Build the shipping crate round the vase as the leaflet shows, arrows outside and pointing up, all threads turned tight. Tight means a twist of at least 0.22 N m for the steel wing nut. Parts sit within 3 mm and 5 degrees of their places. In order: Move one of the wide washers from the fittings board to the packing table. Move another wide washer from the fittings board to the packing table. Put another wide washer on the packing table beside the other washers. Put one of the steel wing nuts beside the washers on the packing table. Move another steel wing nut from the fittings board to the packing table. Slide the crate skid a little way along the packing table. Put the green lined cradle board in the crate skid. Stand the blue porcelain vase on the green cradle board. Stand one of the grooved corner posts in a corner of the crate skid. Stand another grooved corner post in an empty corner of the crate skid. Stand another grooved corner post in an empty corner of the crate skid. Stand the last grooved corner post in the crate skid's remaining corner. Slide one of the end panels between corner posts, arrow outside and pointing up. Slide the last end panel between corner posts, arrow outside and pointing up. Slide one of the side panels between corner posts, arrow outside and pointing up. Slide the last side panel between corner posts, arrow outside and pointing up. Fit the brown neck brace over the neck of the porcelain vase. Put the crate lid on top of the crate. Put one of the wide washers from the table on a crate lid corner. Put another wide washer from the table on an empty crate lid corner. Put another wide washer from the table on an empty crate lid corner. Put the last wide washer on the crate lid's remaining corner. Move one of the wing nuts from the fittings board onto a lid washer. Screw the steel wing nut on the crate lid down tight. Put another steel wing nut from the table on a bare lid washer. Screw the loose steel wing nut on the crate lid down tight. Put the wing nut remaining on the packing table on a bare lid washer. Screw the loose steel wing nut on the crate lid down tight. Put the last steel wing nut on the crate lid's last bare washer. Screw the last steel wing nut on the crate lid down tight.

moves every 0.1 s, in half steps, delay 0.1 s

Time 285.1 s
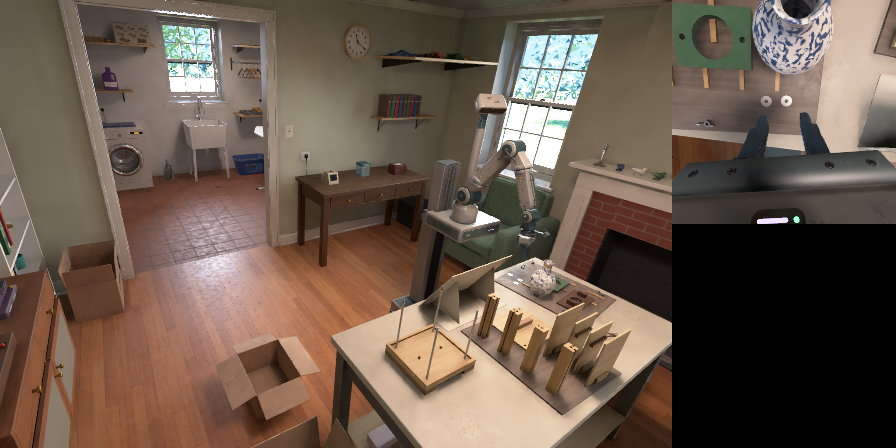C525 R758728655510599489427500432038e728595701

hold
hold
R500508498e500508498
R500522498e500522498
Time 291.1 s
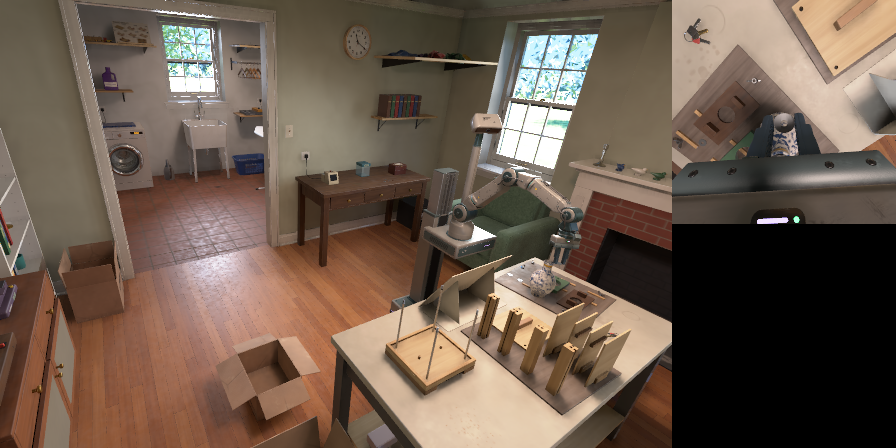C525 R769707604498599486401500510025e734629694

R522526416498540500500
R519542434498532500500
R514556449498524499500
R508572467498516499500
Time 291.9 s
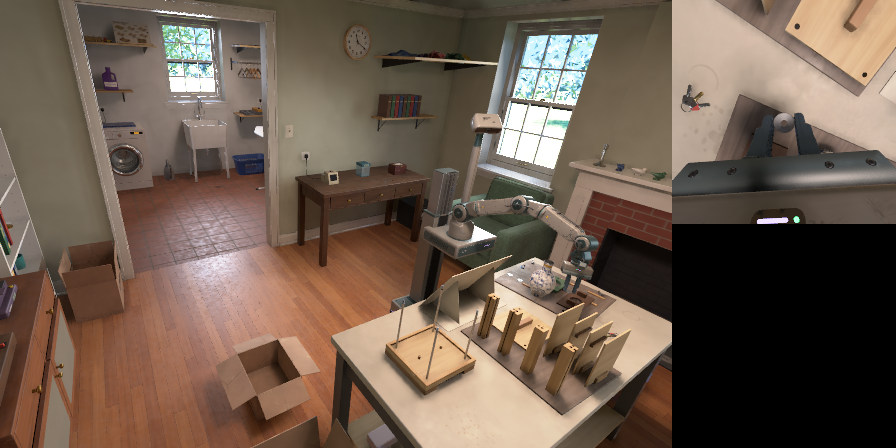C525 R774733584493599487410499543025e745659672

R500610500
R500606498
R500596498
R500572500
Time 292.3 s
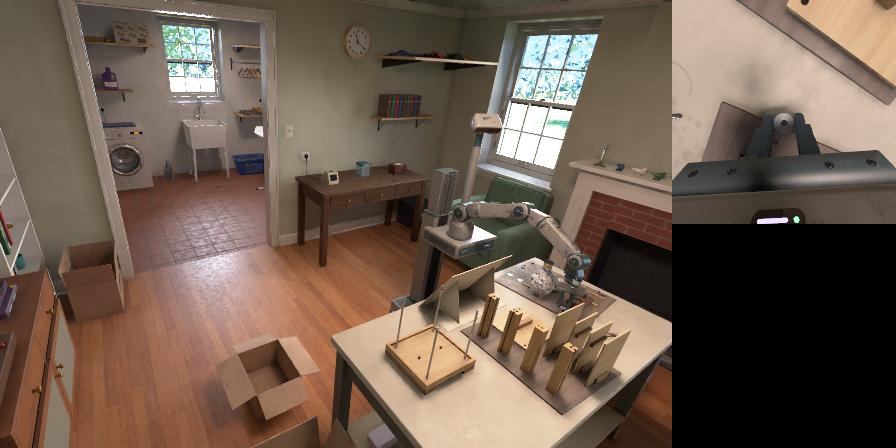C525 R774755584493599487410499543025e747667670

R500546500
R500520500
hold
hold
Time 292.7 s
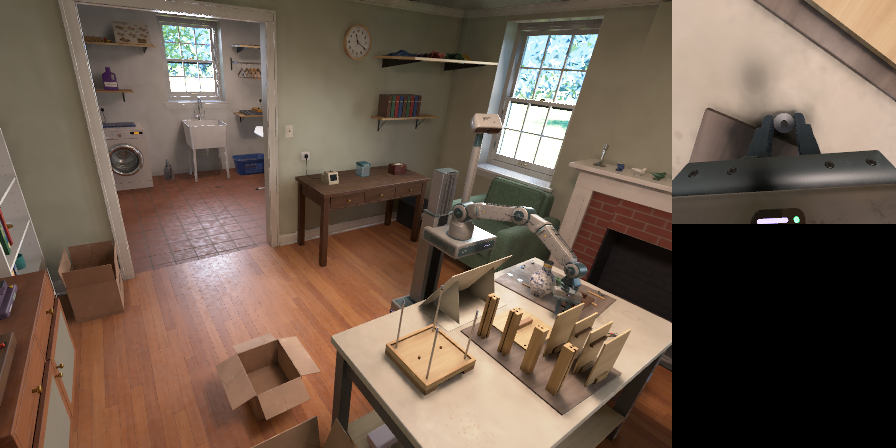C525 R774764584493599487410500543025e748673668

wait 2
R500506500
R500514500
R500520500
R500520500
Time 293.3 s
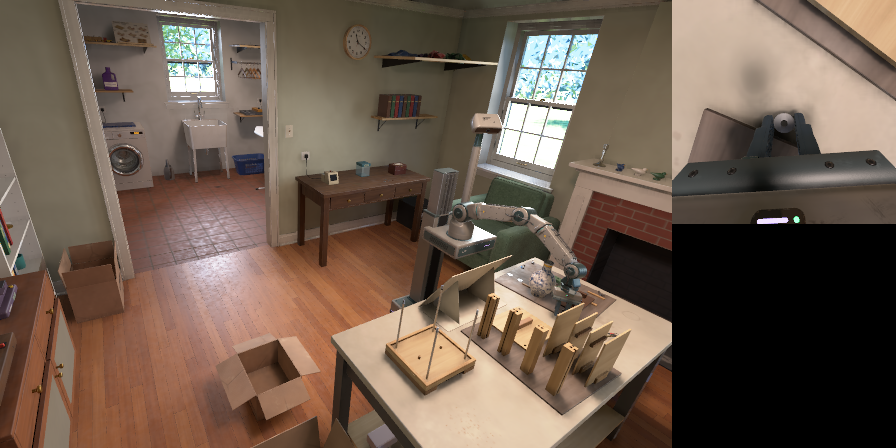C525 R774765584493599487410500543025e748674668

R500516500
R500510500
hold
hold
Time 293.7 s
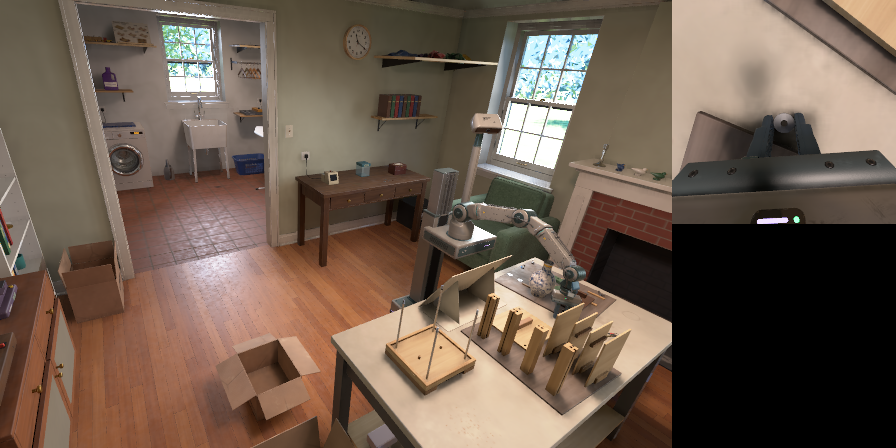C525 R774769584493599487410500543025e748676667

hold
R500502500
hold
R500502500
hold
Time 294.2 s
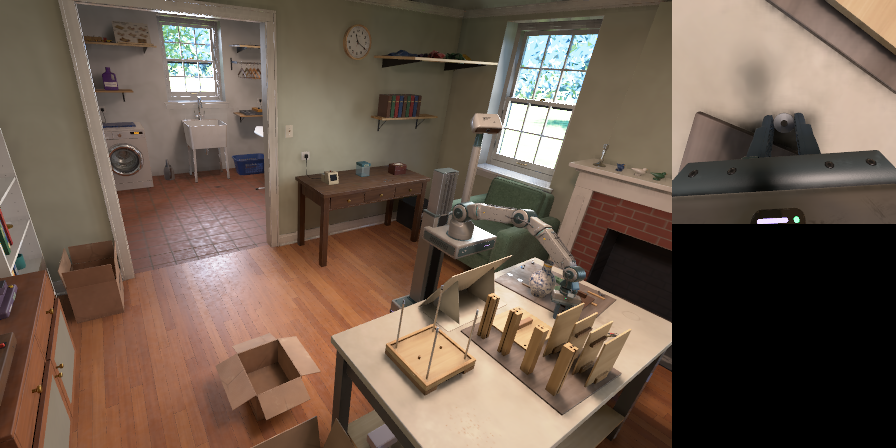C525 R774769584493599487410500543025e748676667

hold
R500502500
R500504500
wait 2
R500504502500500500513
hold
R502506500
hold
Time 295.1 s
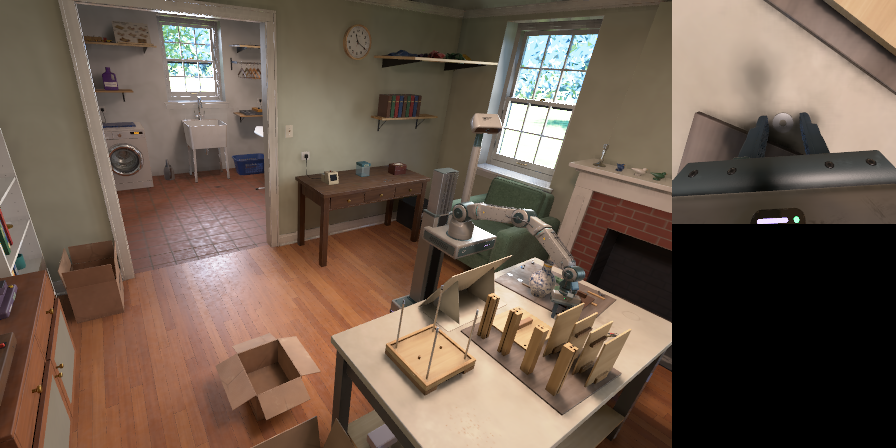C525 R774769584494599487410500543037e748676667

R502498500
R502486500
R500460500
R498430500
R498408500
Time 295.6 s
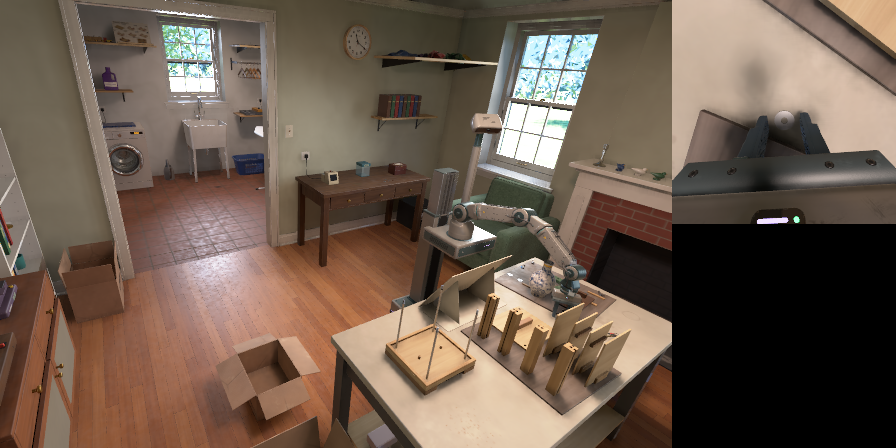C525 R774764584494599487409500543038e748671668

R500396500
R500390500
R500390502
R499390502
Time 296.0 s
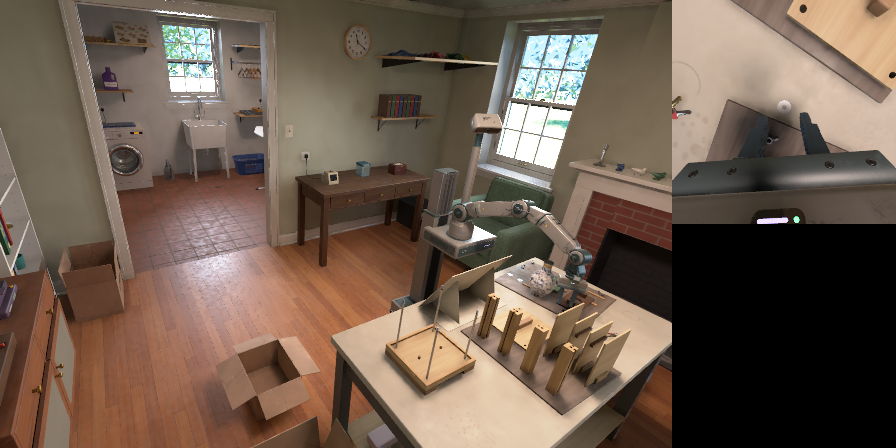C525 R774745584494599486409500542038e746664671

R498390500
R499394504
R498400509
R497412521502498500500
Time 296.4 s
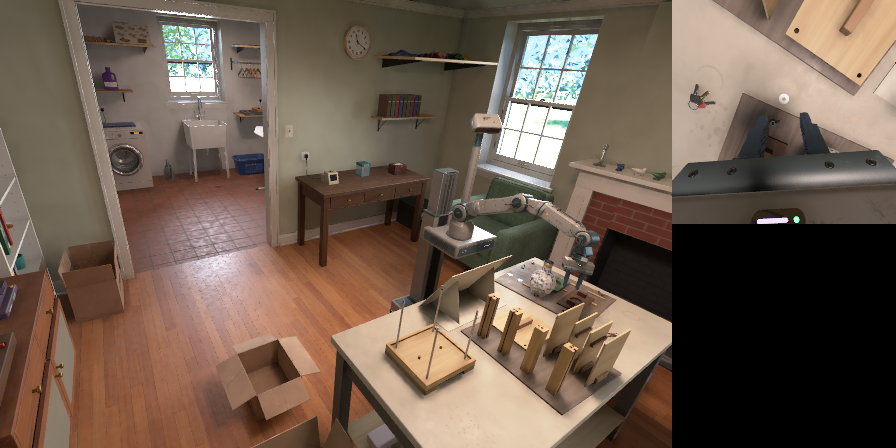C525 R774719584494599487409500542038e744656674

R495426536502496500500
R495442555504492499500
R493458572504490499500
R490474585504488499500
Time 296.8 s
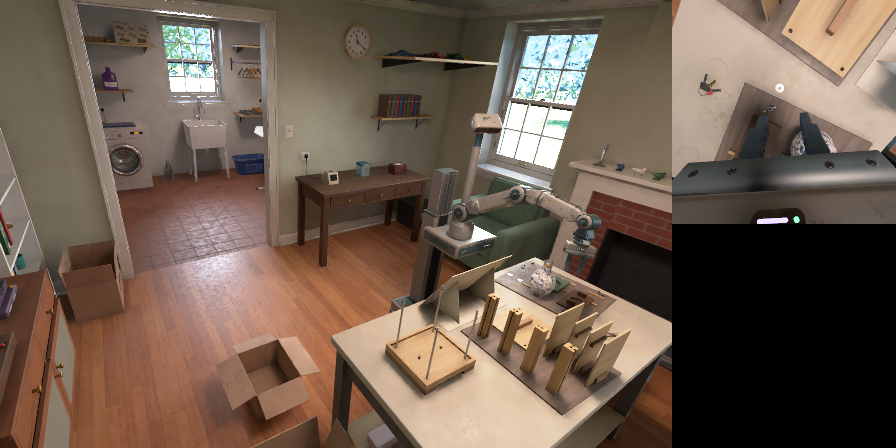C525 R773704593495599488408500538038e741642684

R487488598506486499500
R487494606508484498500
R486498611508482498500
R486500611506484499500
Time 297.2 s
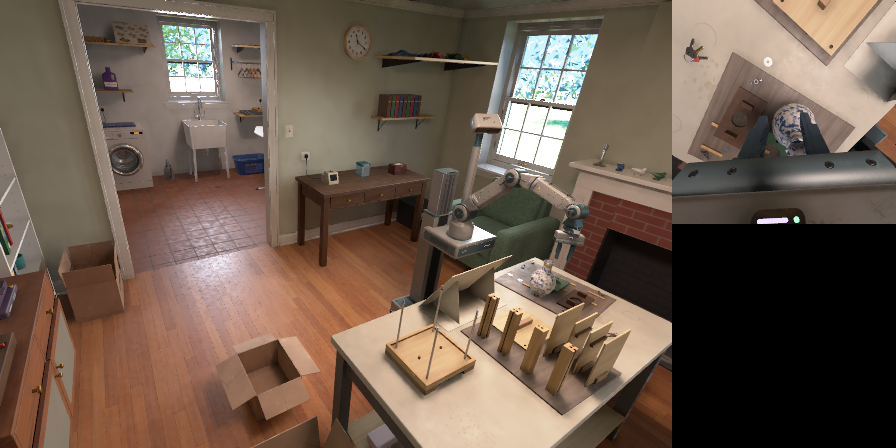C525 R771702614497600491404500528038e735625700

R488502610506484499500
R488502610508484498500
R488502610508484500500
R487506606506484500500
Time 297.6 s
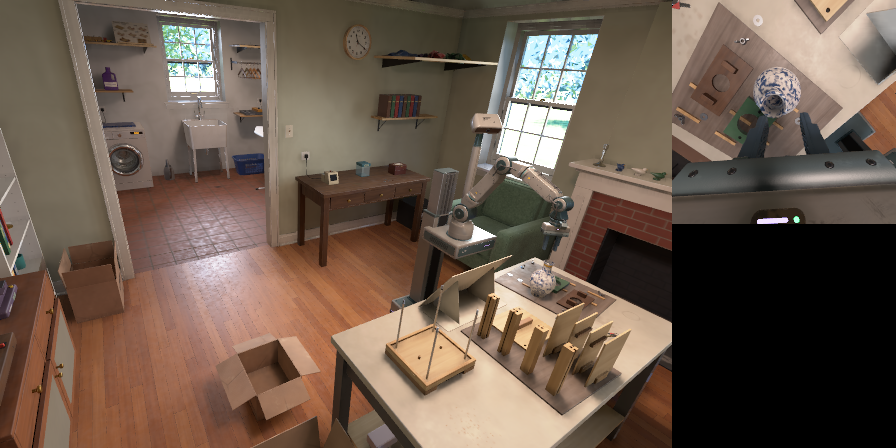C525 R769702634499600494402500518038e729617712

R488514600506484500500
R490526585506488500500
R492542568506490500500
R496560548504492499500
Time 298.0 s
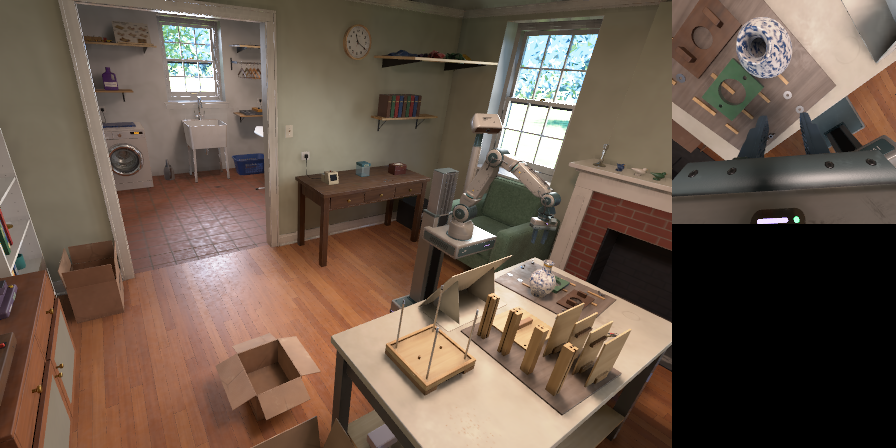C525 R767705655500600498400500507038e722611724

R496578532
R497590519502498500500
R500600508
R500604502
